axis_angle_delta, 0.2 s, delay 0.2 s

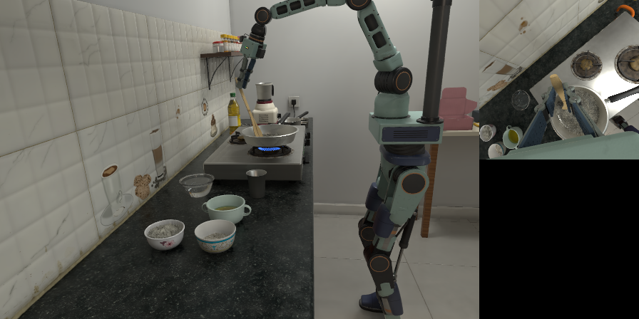R 643 56 391, 38 -9 -92, -39 -92 -7, 20. Base. Camera 333 1489 501, 22 -93 -29, -97 -21 -6

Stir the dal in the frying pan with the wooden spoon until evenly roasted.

position: -3.2 2.4 -1.8; rotation: 0.65 0.64 -0.40 10.3; gripper: 0.0
base: 0.0 0.0 0.0
